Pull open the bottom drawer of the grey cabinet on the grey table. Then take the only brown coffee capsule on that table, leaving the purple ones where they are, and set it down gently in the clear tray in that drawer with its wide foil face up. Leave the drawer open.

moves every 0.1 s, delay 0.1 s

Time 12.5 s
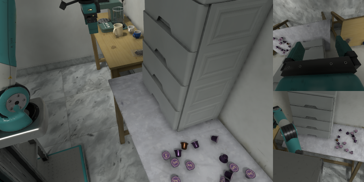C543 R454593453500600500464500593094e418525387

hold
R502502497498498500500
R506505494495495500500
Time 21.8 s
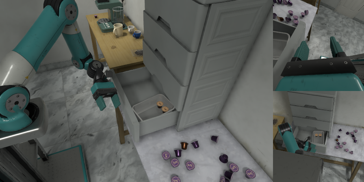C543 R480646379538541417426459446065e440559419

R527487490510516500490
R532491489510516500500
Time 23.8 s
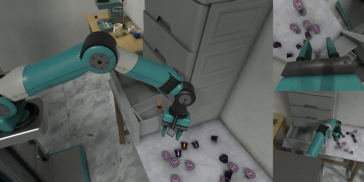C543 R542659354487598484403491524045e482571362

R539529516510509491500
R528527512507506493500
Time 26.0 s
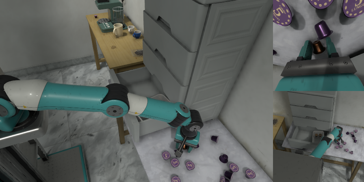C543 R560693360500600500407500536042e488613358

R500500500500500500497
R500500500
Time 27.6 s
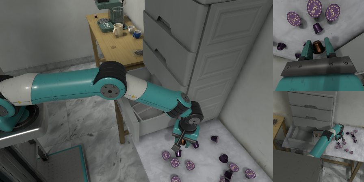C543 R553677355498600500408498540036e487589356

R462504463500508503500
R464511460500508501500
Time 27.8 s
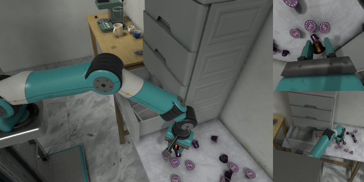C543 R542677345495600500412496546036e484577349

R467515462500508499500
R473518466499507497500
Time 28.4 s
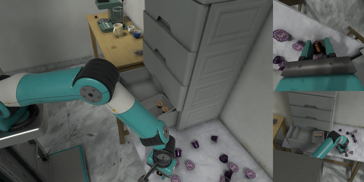C543 R529689329500600500417500556036e482575338

R500513500
R500506500
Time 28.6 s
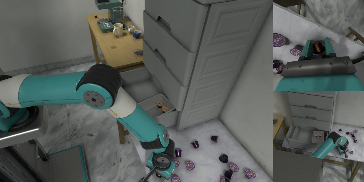C543 R528692329500600500417500556036e483579338

R500502500
hold
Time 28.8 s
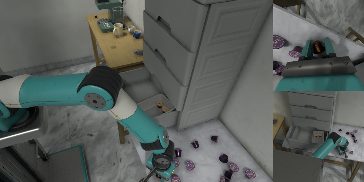C543 R528693328500600500417500556036e483580338

hold
R500500500500500500510
hold
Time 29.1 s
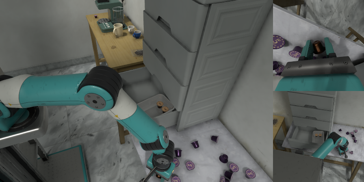C543 R529693328500600500417500556036e483580338

hold
hold
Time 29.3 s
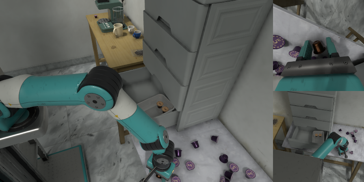C543 R529693328500600500417500556046e483581338

R500498500498500501500
R500496500494498503500
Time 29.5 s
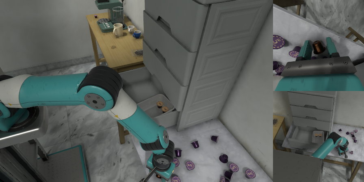C543 R529693328500600500417500556046e483581338

R501495500490497505500
R501494500487496507500
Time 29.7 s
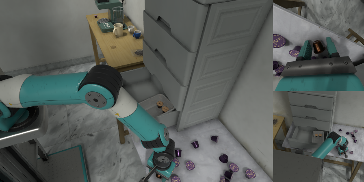C543 R528693328498600496417500555046e484580340

R500494501485496508500
R500494501484496508500
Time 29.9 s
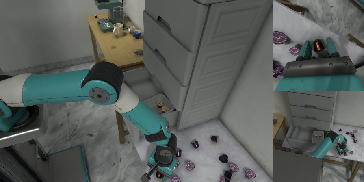C543 R529691328493599486415501553046e485581344

R501497500483495509500
R501499500483495509500
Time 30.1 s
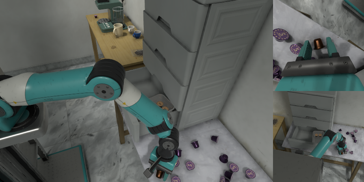C543 R529690328486595471413502549046e486586353

R501501501484496509500
R501503502485496508500
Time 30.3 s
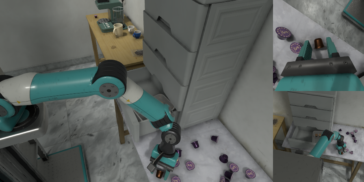C543 R529690328482591462411502546046e487589356

R501504502487496507500
R500503501490497506500
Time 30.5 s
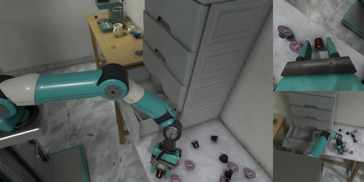C543 R529690329478585452410501543046e488596361

R499503500494499503500
hold
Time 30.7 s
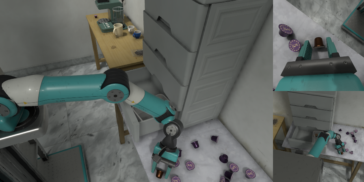C543 R530691329475579444409500541046e488606366

R500500500
hold
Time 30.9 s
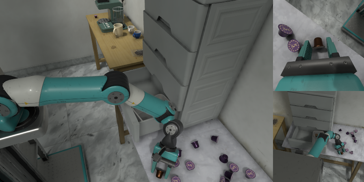C543 R529691329474578443409500541046e488606366

hold
R500500500500500500497
hold
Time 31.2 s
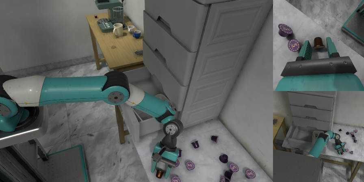C543 R529691329475578443409500541046e488606366

R500500500500500500497
hold
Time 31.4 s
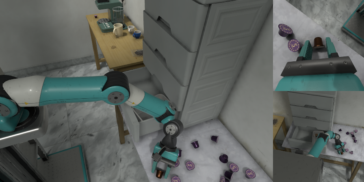C543 R529691329475578443409500541043e488606366

R500500500500500500497
hold
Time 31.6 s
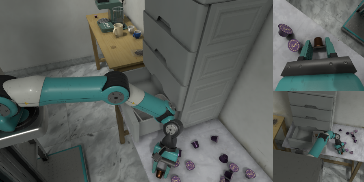C543 R529691329475578443409500541039e488606366

R500500500500500500497
hold
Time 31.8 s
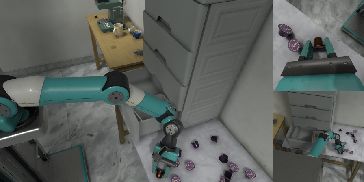C543 R529691329475578443409500541036e488606366

R500493500
R500480500
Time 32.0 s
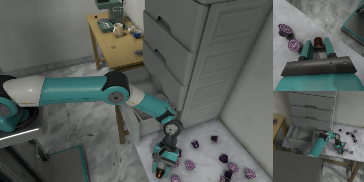C543 R529691329475578443409500541036e488606366

R499470503499501499500
R498467507498503497500
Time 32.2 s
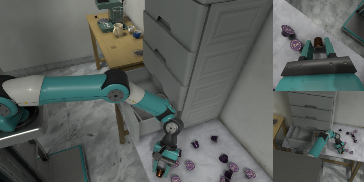C543 R530687329475578443409500541036e488602366

R497472512498507494500
R496480514497511490500
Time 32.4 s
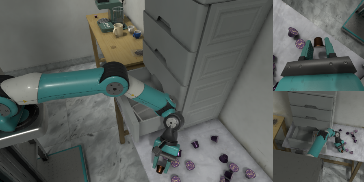C543 R529680331475578443410503543036e487595367

R495488515497513488500
R495491515497514487500
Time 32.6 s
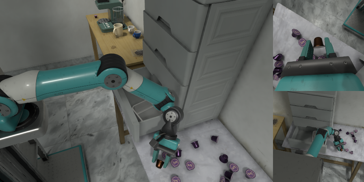C543 R528676334476579443414510550036e486589369

R497494515498514487500
R498495516499514486500
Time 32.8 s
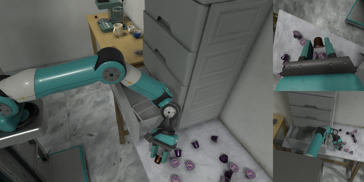C543 R527674337478579443421520558036e485585370

R498496517500513486500
R500497519502513487500
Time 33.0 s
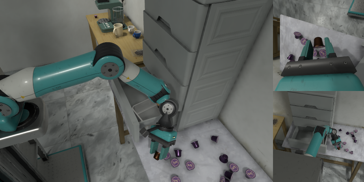C543 R527673340481581445431529566036e483581372

R502497520503514487500
R503496520503514487500
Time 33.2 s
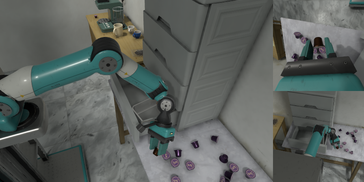C543 R527672345484583447440534572036e482578373

R504494520503514487500
R505491519502514487500
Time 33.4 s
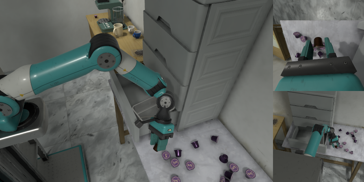C543 R527671349487586450452538579036e481575374

R504488518501514487500
R502485516501514487500
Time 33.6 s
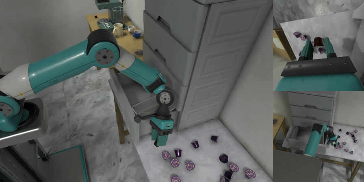C543 R529669353491588453465541584036e480573375

R502483515501514487500
R501481514500514487500
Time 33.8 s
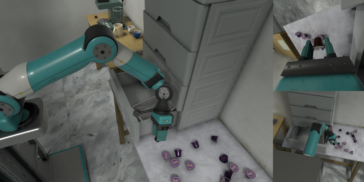C543 R529666357494589454479544587036e478569376

R501480514500514487500
R500481516500514487500
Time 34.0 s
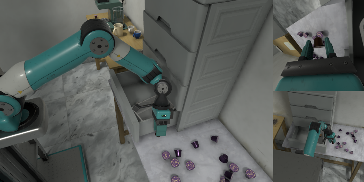C543 R530662360499589455493545589036e476565378

R499483519501513487500
R499485522502513487500
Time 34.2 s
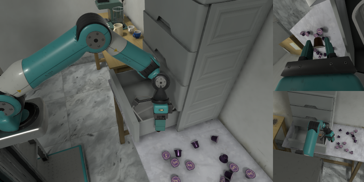C543 R530657365504589455510545589036e472560380

R499488525503513486500
R498492528503513486500
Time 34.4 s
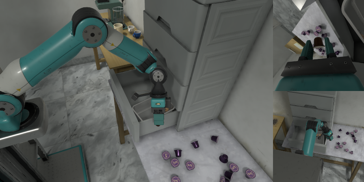C543 R529654368507589455520543588036e471559381

R497496528504512487500
R497500527504512486500
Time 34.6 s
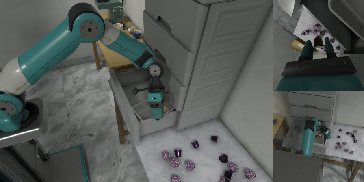C543 R529652374513589456534538586036e468557384

R498502524504512486500
R498505522504512486500
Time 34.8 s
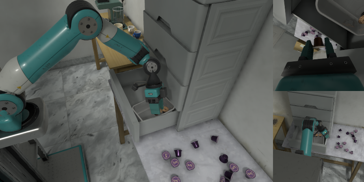C543 R528652382520588458548529583036e465556389

R498509518504512486500
R499511516504512486500
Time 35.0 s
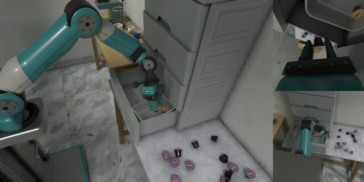C543 R528653385524588458556523580036e465556390

R499516516503512486500
R499523517503511486500
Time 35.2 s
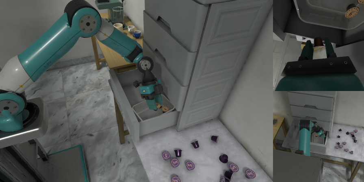C543 R528656389529586458565514575036e464558393

R499525516503509489500
R499524513502505494500
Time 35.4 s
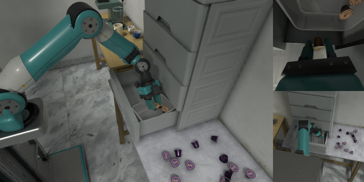C543 R528660393535583457572506569036e464562397

R500516507500502497500
R500507503
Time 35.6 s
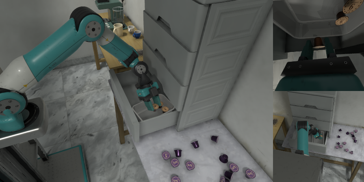C543 R527667396537582457576501565036e465568401

hold
hold
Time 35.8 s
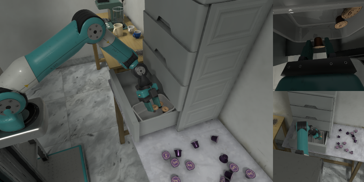C543 R527668396538582456576500565036e465568401

hold
R499511500
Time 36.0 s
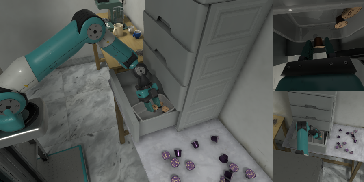C543 R527668396538582456576500565036e465568401

R498522500
R498526501
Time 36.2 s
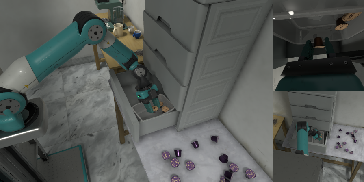C543 R527671396538582456576500565036e466569402

R499524501
R499520500
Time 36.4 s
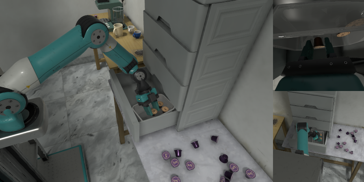C543 R527677397538582456576500565036e467573403

R499513500
R500508500
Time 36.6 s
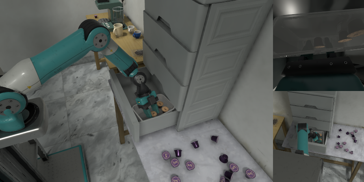C543 R527680397538582456576500565036e468577404

R500507500
hold
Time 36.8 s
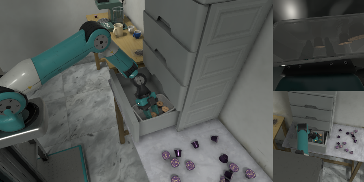C543 R527682397538582456576500565036e468579404

hold
hold
